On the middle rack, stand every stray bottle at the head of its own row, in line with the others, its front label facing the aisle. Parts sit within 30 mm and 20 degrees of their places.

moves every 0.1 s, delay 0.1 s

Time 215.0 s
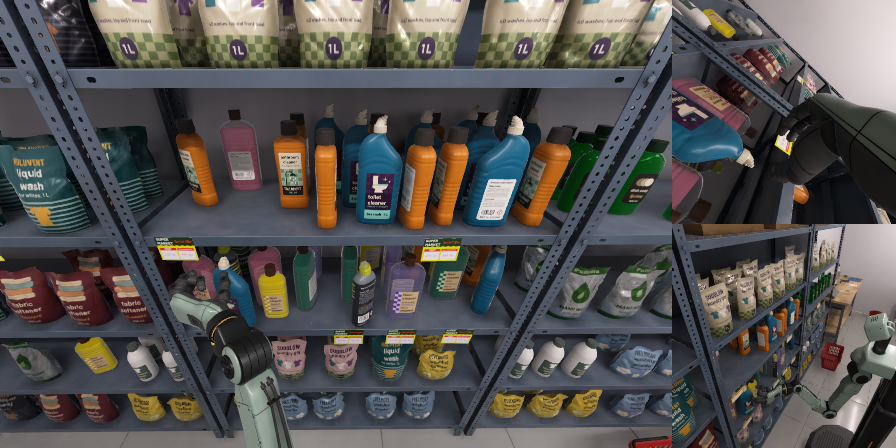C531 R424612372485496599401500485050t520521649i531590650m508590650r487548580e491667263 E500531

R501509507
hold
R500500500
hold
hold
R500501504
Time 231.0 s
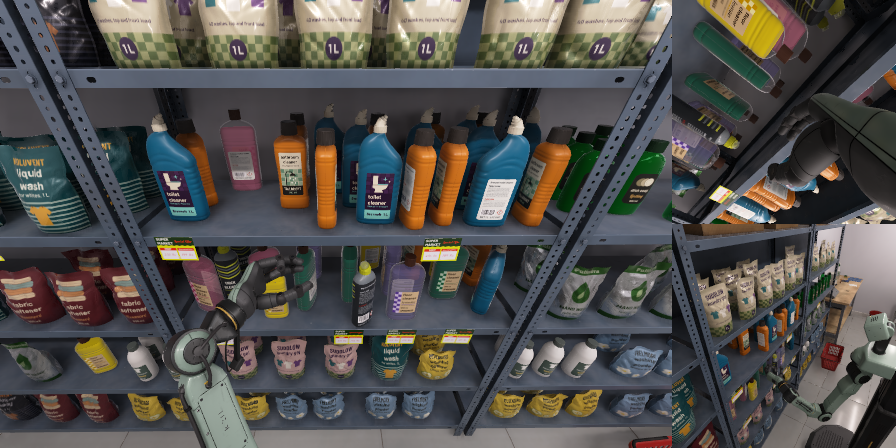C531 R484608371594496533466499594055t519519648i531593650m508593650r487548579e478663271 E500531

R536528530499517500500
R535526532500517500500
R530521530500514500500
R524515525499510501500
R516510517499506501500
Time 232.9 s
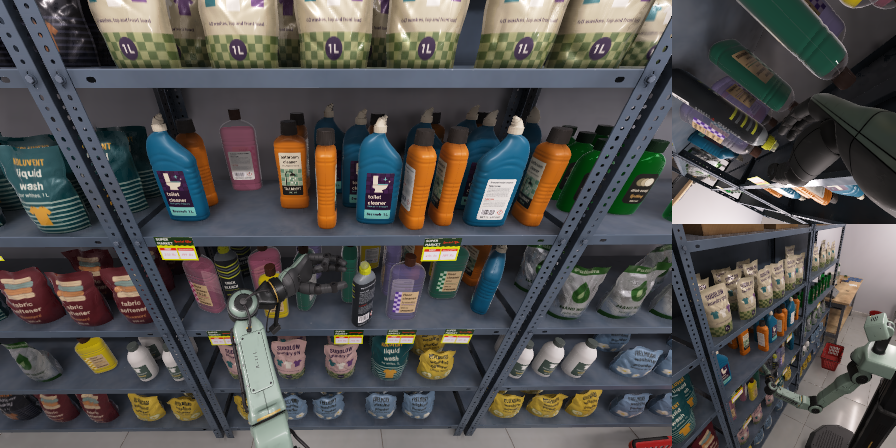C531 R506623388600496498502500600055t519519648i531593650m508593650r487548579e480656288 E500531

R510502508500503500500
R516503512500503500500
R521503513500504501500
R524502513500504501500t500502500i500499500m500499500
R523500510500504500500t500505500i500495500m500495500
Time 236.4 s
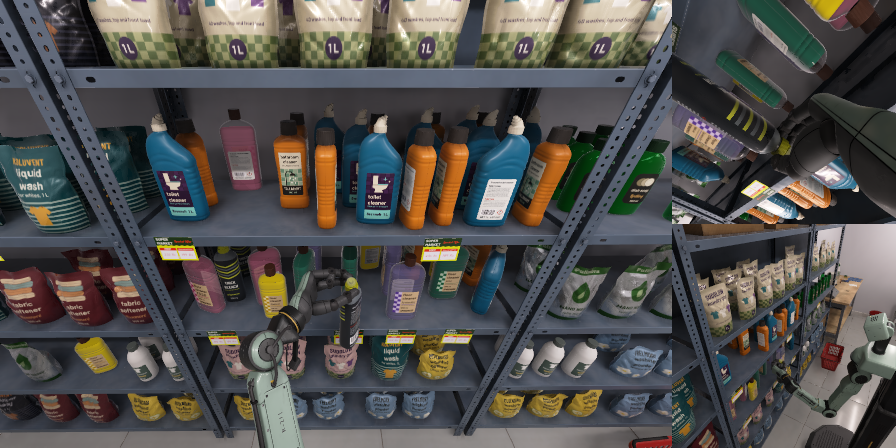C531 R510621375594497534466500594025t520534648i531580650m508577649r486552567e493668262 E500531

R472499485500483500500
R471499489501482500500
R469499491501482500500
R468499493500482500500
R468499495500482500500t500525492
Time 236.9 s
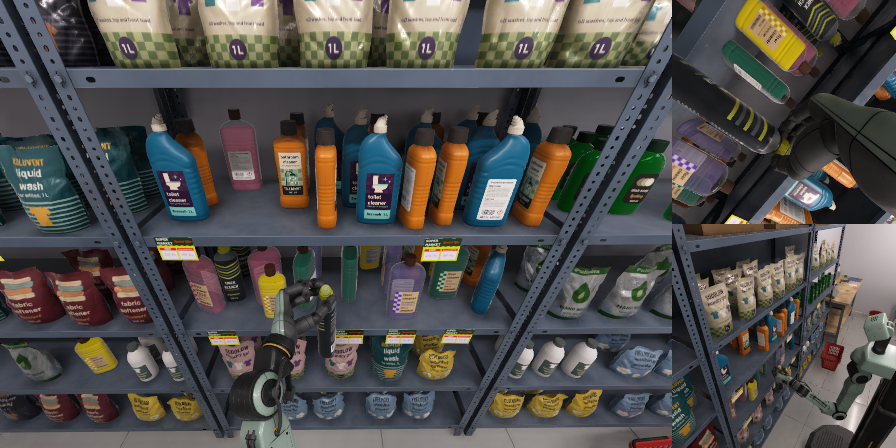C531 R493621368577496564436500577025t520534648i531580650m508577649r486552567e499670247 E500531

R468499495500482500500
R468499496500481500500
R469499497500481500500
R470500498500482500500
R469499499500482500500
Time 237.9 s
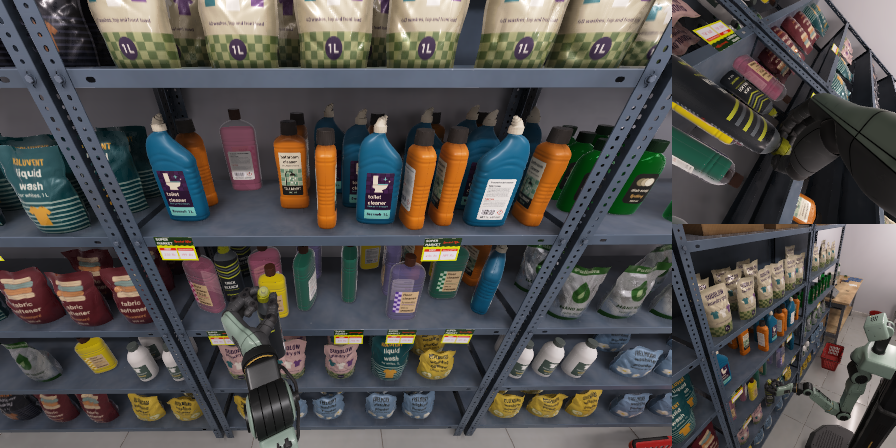C531 R456621366517496598402500517025t520534648i531580650m508577649r486552567e502671242 E500531

R471499505500481501500
R471499506500481500500
R471499508499481500500
R472499510499481500500
R474499513500481500500
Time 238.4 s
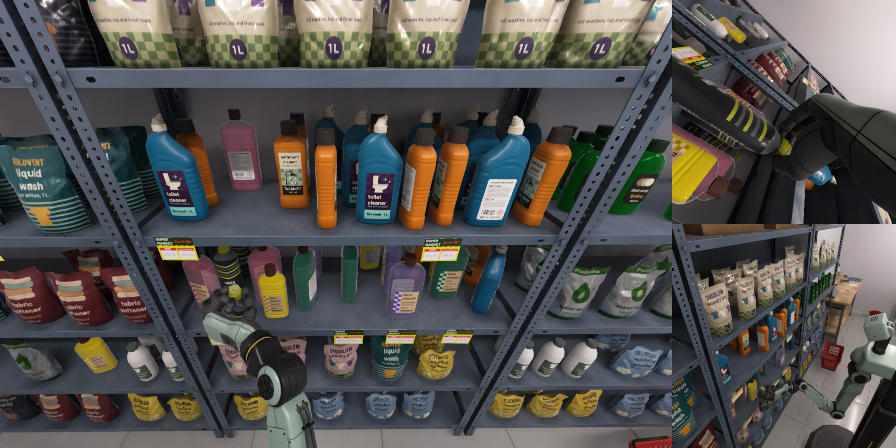C531 R438621369482496598402500482025t520534648i531580650m508577649r486552567e499670252 E500531

R476499517500481500500
R478498522500481500500
R480498526500482500500
R483499529499483500500
R487499530499484500500
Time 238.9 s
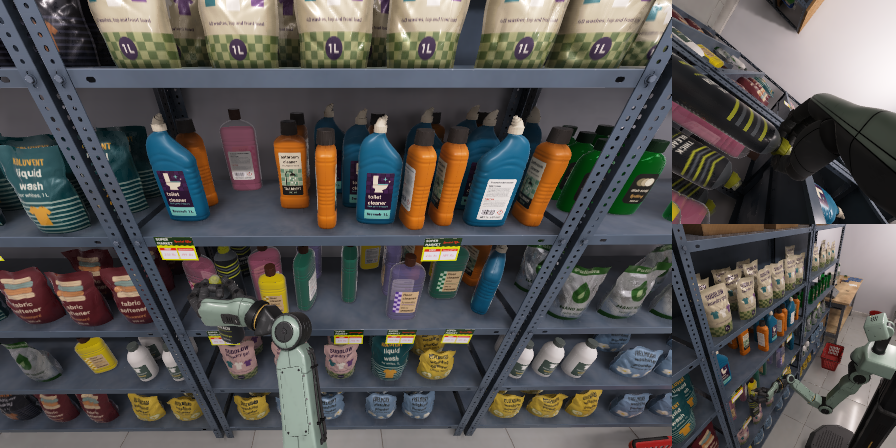C531 R423621378449496586414500449025t520534648i531580650m508577649r486552567e495664274 E500531

R490498530500486500500
R493498528500489500500
R495498525500491499500
R497498520500493499500
R499499515500495500500
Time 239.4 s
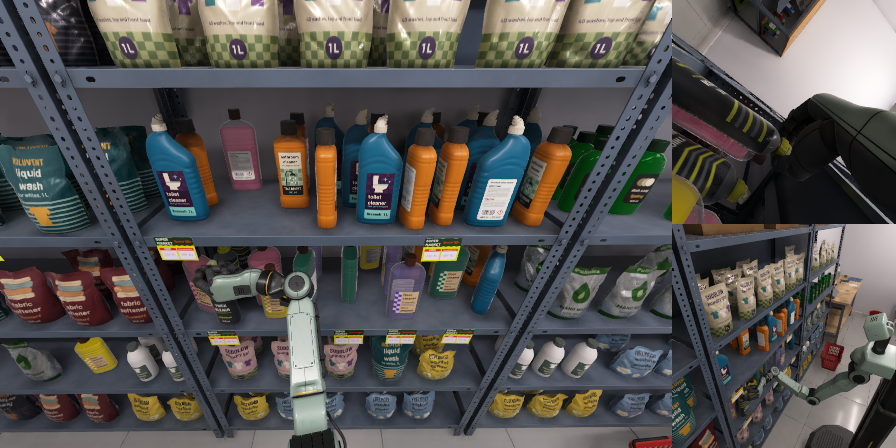C531 R417621394429496571429500429025t520534648i531580650m508577649r486552567e493652297 E500531

R500500510
R500501506500499500500
R500503503
R500504501
R500504499
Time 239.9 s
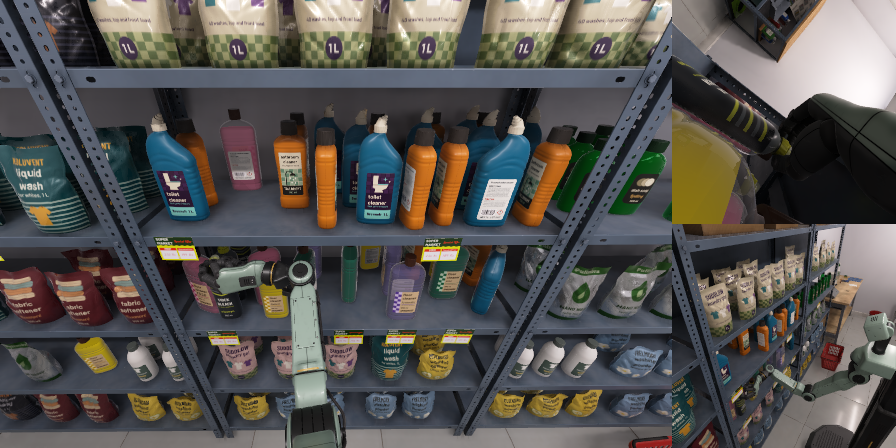C531 R416622399426496567433500425025t519534648i531580650m508577649r486552567e492647303 E500531

R500504499
R501504499t500514497i499491498m500494498
Rt500501500i500499500m500499500
Rt501500500i500501500m500501500
Rt500500499
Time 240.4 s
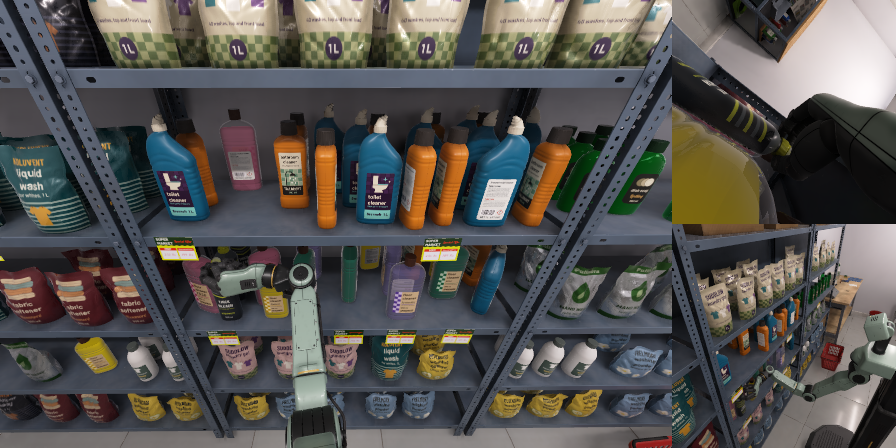C531 R416624399426495567433500426027t519533649i531580650m508577649r486552567e492648303 E500531

Ri500501500m500501500
Rt500500499i500501500m500501500
Rt500498500i500504500m500504500
Rt500497500i500504500
hold
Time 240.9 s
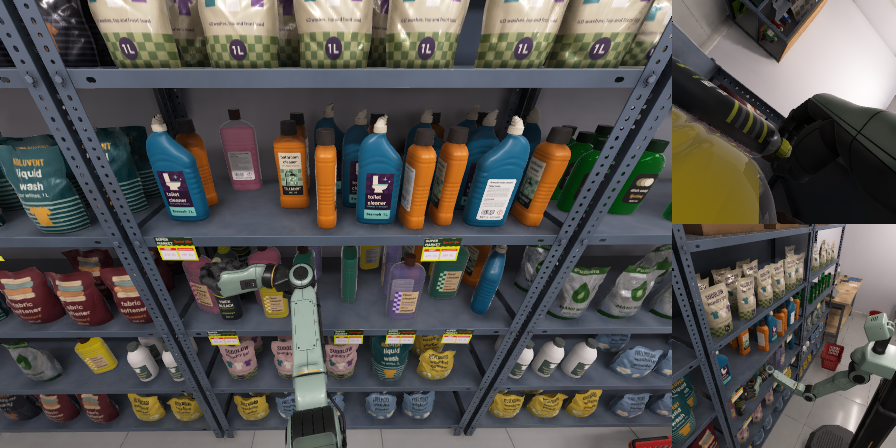C531 R416625399426496567433500426032t519530648i531583650m508580649r486552567e492648303 E500531

Rt501499500i500500499
Rt501497500i500502500m500504500r500498504
Rt501492500i500505500m500508500r501497507
Rt501489500i500508500m500510500r501497508
Rm500507501r501498508
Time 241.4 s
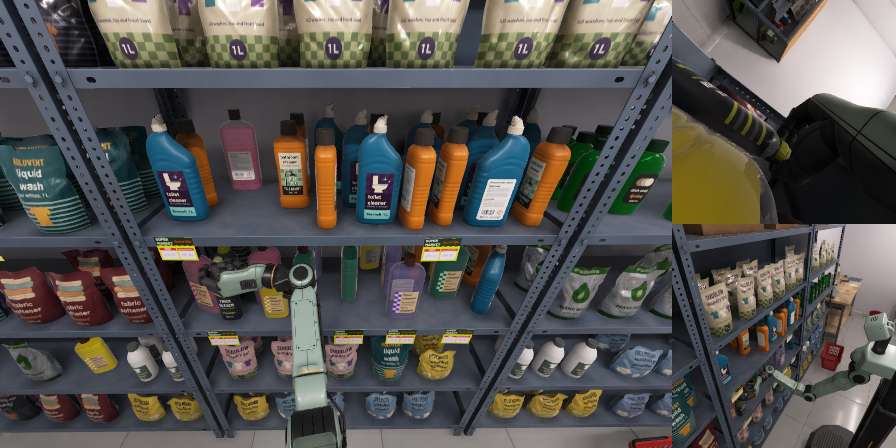C531 R416625399426496567433500426043t520524648i531587650m508586649r486550571e492648303 E500531

Rt500498501
hold
Rr500500502
hold
hold
R501500498
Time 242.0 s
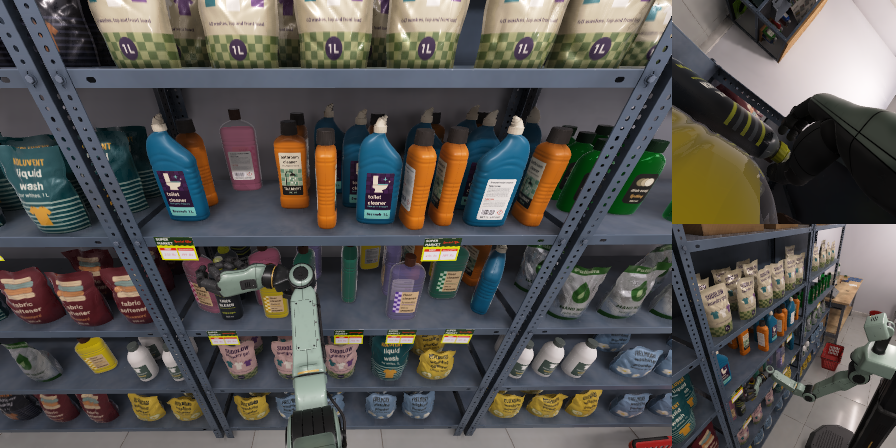C531 R416625399426496567433500426056t520518649i531593650m508593650r487548580e492648303 E500531

R503500495
R506500490500499500500
R509500484
R511500478
R511500474500501500500
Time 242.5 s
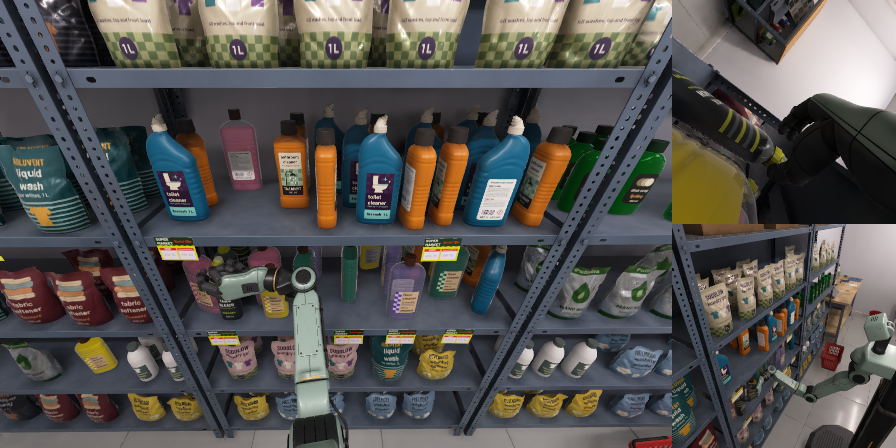C531 R419625395425496566434500425055t520518649i531593650m508593650r487548580e494651299 E500531

R509500475
R506499478500502500500
R503499486
R501500492
hold
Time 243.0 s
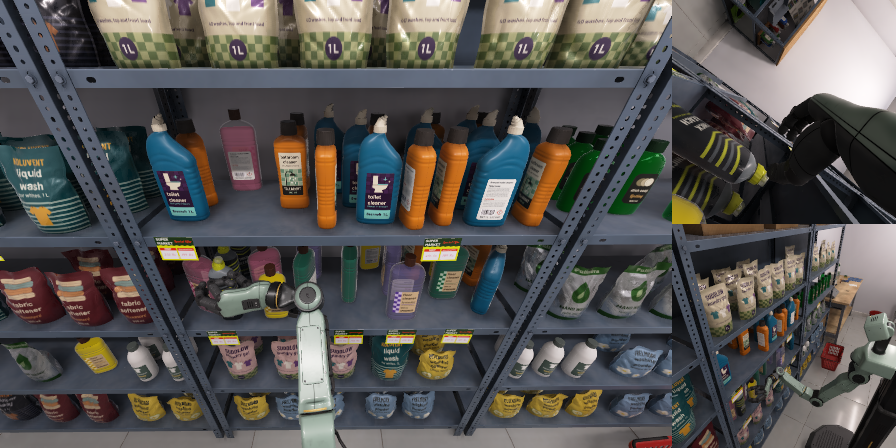C531 R423625383427496568432500427055t520518649i531593650m508593650r487548580e496658289 E500531

R500500500500500500500
hold
hold
R500497498500501500500t499502500i500499501m500499500
R501492496
R503483492500503500500i500499500
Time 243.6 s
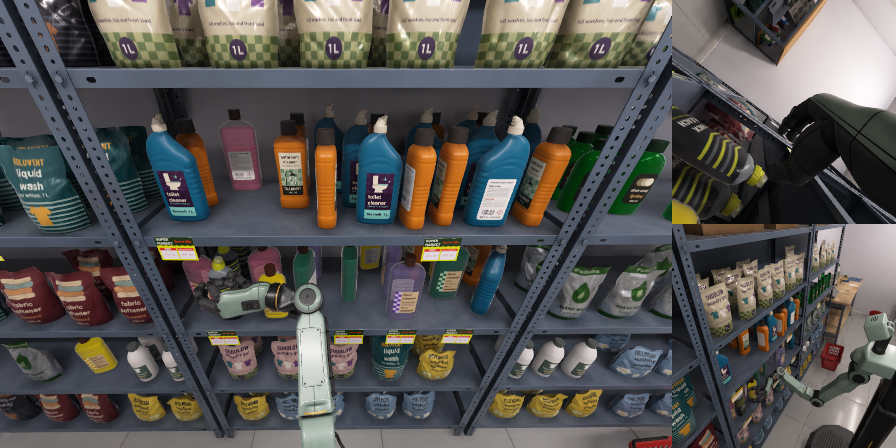C531 R423624382428496569431500428055t520519649i531593650m508593650r487548580e496658288 E500531

R504474488500504500500
R505464483500505500500
R506456481500507500500
R506452483500508501500
R506450487501508501500
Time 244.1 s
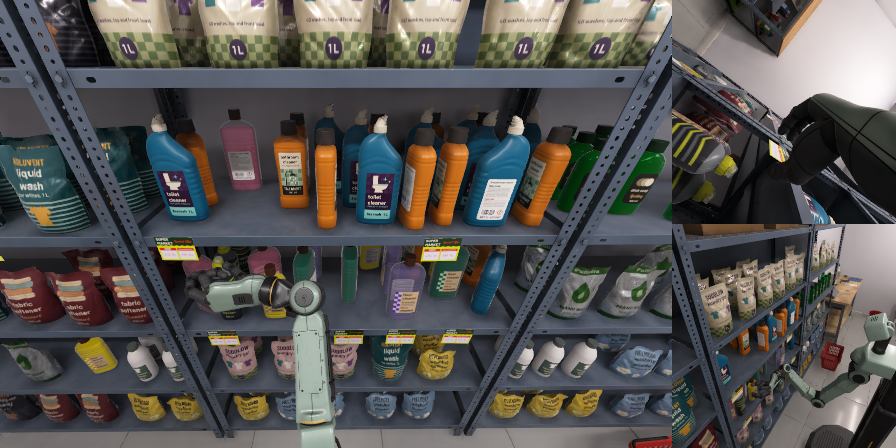C531 R426608374434497575425500434053t519520649i531592650m508592650r487548580e496659286 E500531

R506450497501509500500
R505451506500510500500
R504452515500510500500
R504453521500510501500
R504455525500511501500
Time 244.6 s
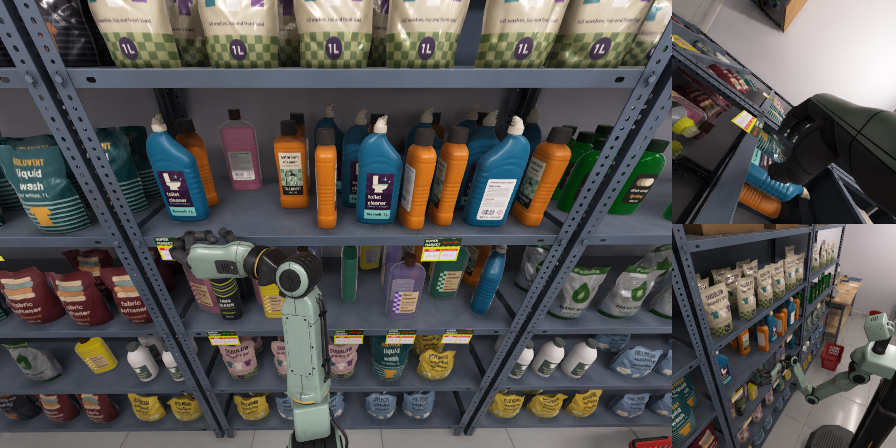C531 R430580375449497586414500449053t519520649i531592650m508592650r487548580e493651299 E500531

R504457528501511500500
R503458530501511500500
R502460532500511500500
R502461533500510500500
R502462535501510500500
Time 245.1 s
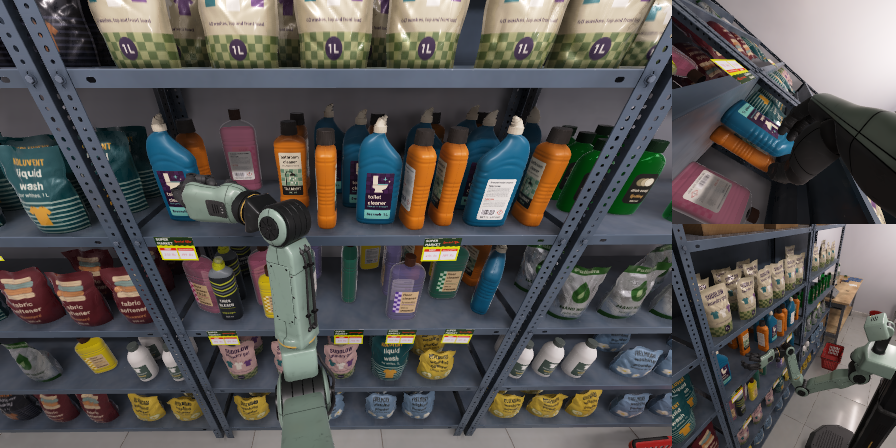C531 R432556392468497595405500468053t519520649i531592650m508592650r487548580e486633317 E500531

R502464537501509500500
R500467539500508500500
R499471542500507500500
R498476545501506500500
R497484548501505500500
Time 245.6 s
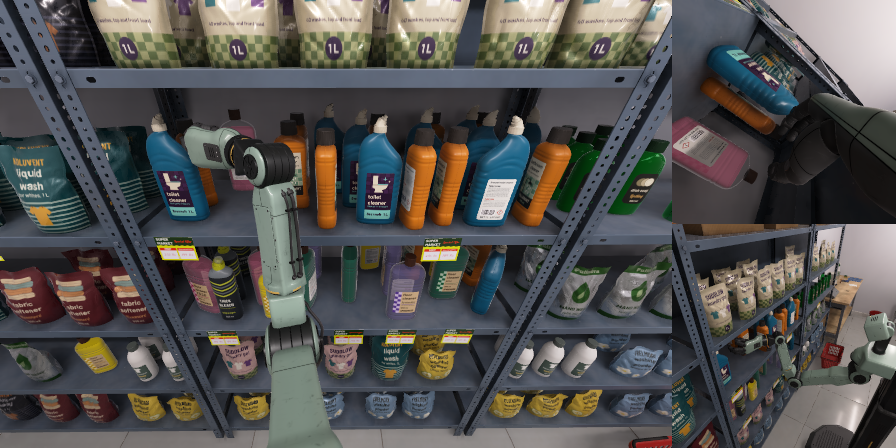C531 R434536413483497599401500483053t519520649i531592650m508592650r487548580e481612330 E500531

R495492548500505500500
R495498542500504500500
R495501533501502500500
R497502522501501499500
R498502512
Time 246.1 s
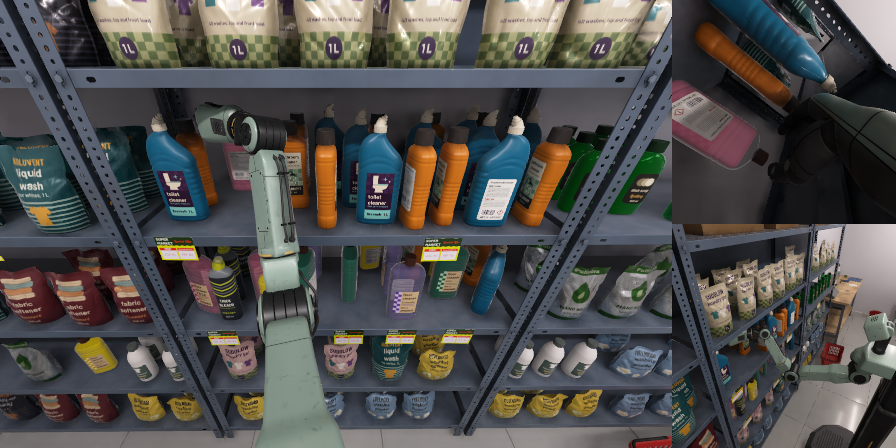C531 R432531437491496600400499491053t519520649i531592650m508592650r487548580e479598334 E500531

R499503505500501500500
hold
hold
hold
R499500502
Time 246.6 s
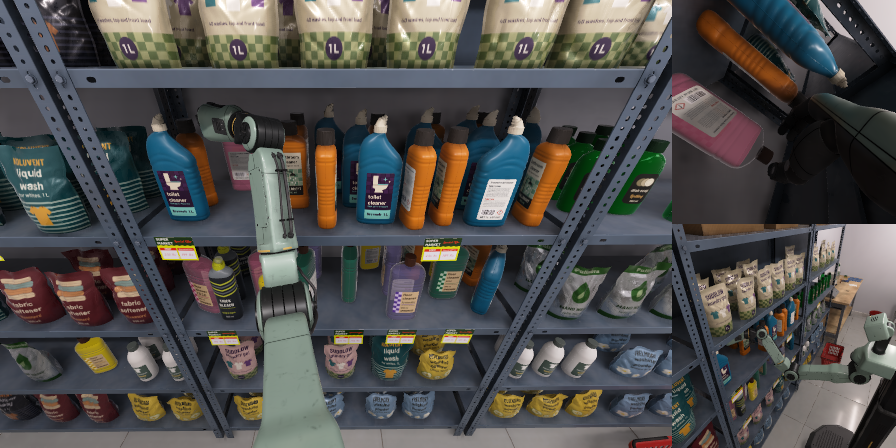C531 R431531440492496600400500492053t519520649i531592650m508592650r487548580e479597335 E500531

R498500506
R496500513500501500500
R495500519500502500500
R494500524500503500500
R495500526500503500500t500502500i500498500m500498500
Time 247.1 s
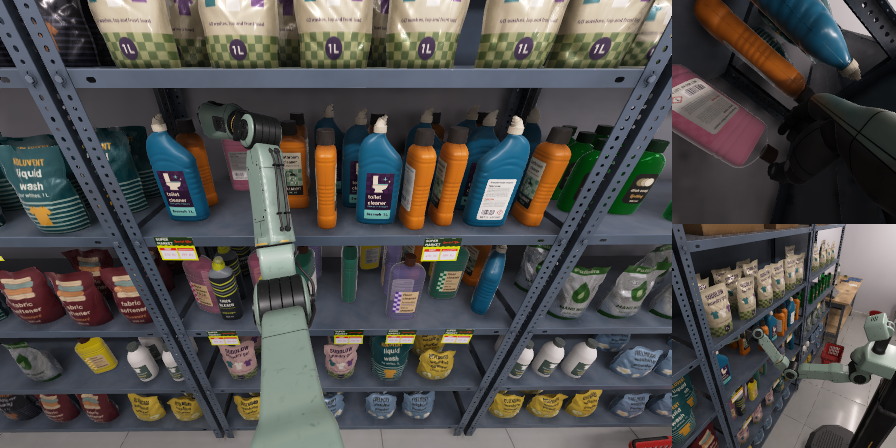C531 R430531447495496600400500495053t519520649i531592650m508592650r487548580e478593336 E500531

R496499524501503500500t500506500i500495500m500494500
R498499520t500509500i500491500m500491500
R499500513500502500500t500511500i500490500m500490500
R501499507t500511500i500489500m500489500
R500500503t500507500m500494500
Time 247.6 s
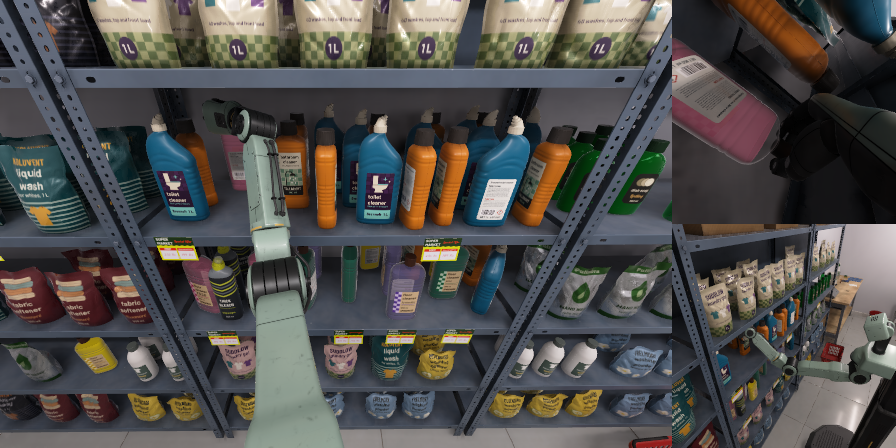C531 R428531457499496600400500499033t519530649i531583650m508582650r487548580e476584337 E500531

Rt500505500i500494500m500501500
Rt501507498i499497499m500497498r500500499
Rt502518494i499492497m500491496r500500497
Rt503527490i498486495m499485494r500500496
Rt503528490i498485495m499485494r500500496
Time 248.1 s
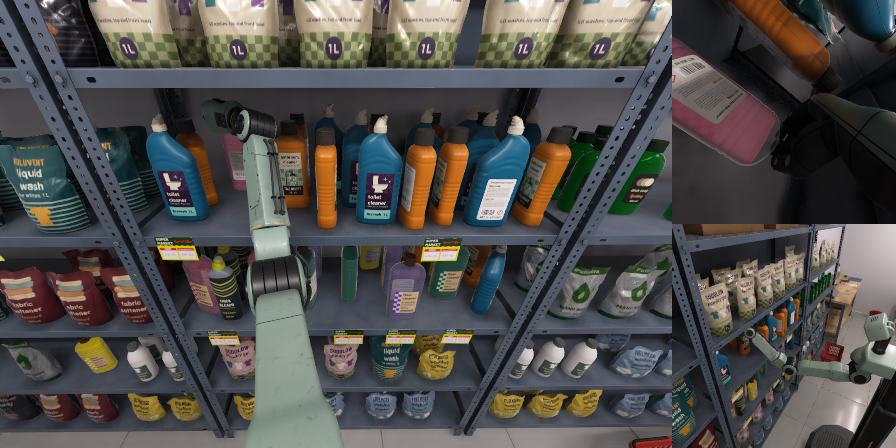C531 R428531458499496600400500499026t519535649i531579650m508579650r487548578e476583337 E500531

R500499500t502521493i499489497m499489496r500500496
R500496500t502519494i499490497r500500497
R500493499r500500497
R501491497t502521494i498489497r500501497
R501489494t501524493i498488497m500488496r500501497
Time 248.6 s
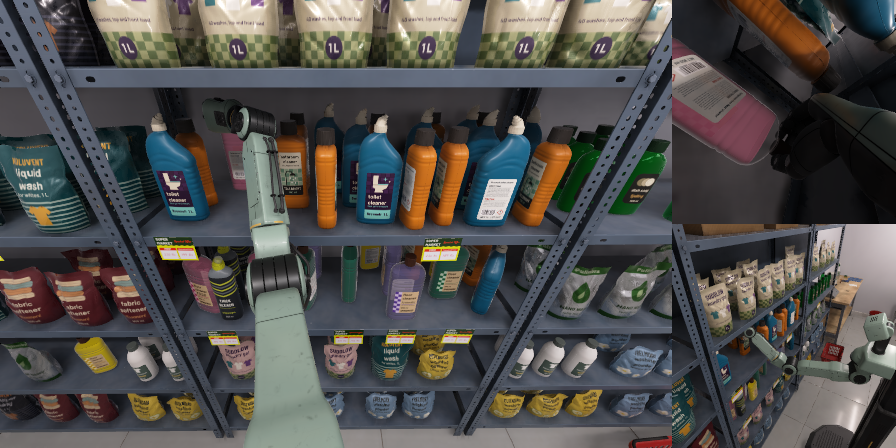C531 R428530458499497600400500499025t521535648i531579650m508579649r487548572e476582337 E500531

R502489489501501500500t501526491i498486496m500487495r500501497
R503492483501502500500t500528490m499487495r500501497
R503494477501503501500i498484495
R504494473501504501500t498527491r499502499
R505495466500505500500
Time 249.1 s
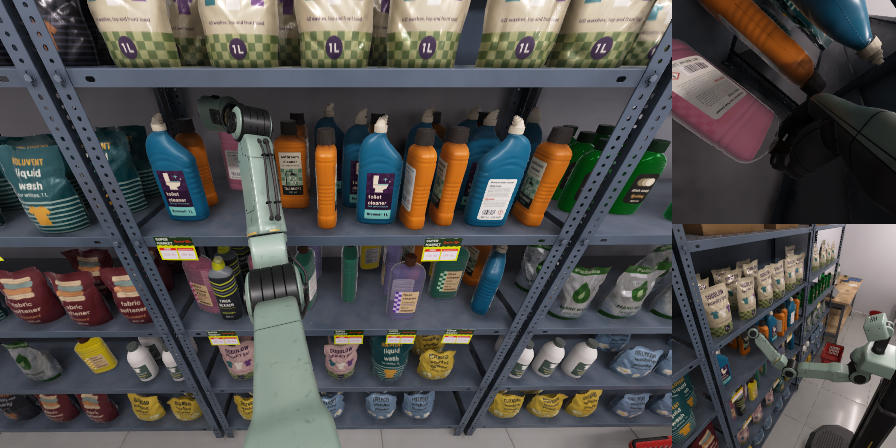C531 R429528450503496600400500503024t522535648i532579650m508578650r487550568e475587336 E500531

R505496459500506500500
R506496454501508500500
R506497451500509500500
R507497449500510501500
R507497447500512501500
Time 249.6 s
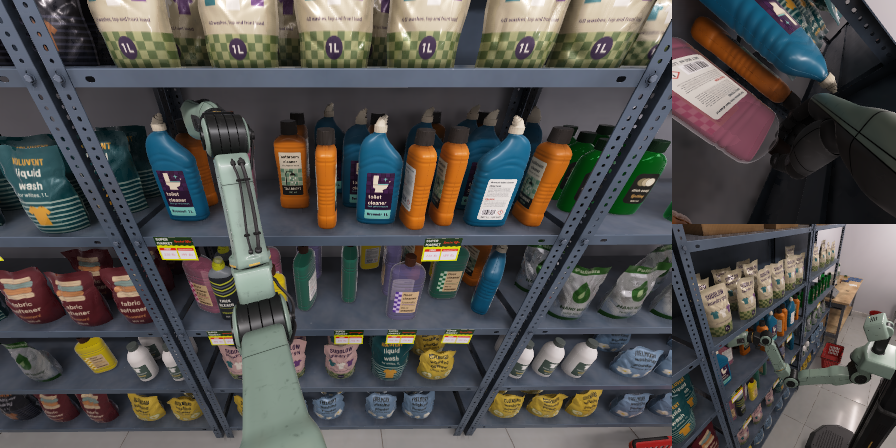C531 R433528426516496599401500516024t522535648i532579650m508578649r486552568e469600330 E500531

R506497446500513500500
R506496446500514500500t498527490r500500499
R506497447500515500500
R506497448500516500500
R506498451500517500500
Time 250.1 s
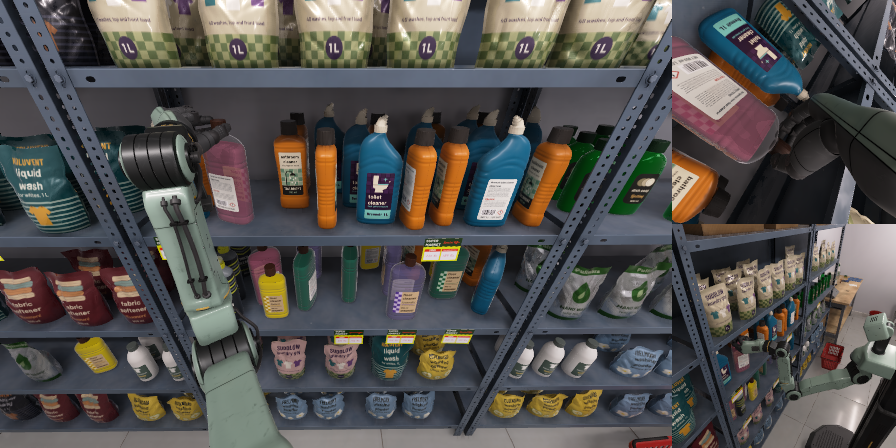C531 R438528397539496592408500539024t521535648i532579650m508578650r486552567e454609320 E500531

R506498455500516500500
R505498461500516500500
R505497468500516500500
R504497477500515500500
R503498486500515500500
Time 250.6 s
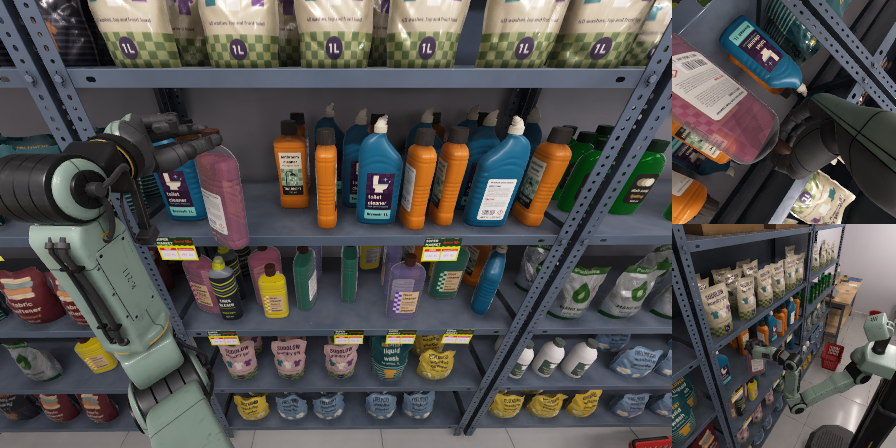C531 R442528376564496577423500564024t521535648i532579650m508578650r486551567e437610306 E500531

R503498496500516500500
R503498506500516499500t498527491i497486496
R504497515500516499500
R505498522501516499500
R505498528501517500500
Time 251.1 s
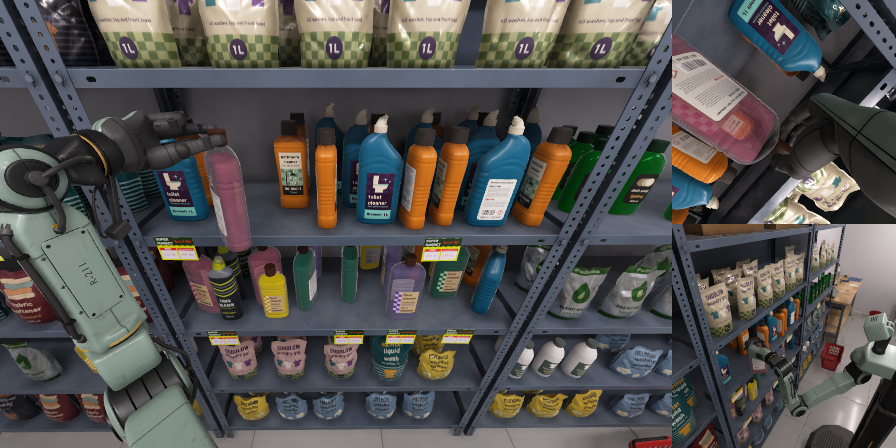C531 R445527377584496554446500584024t520535648i531579650m508578650r486551567e432607303 E500531

R506498533500517500500
R507497534500516500500
R507498532500515500500
R506497527501512500500
R505497523501509500500
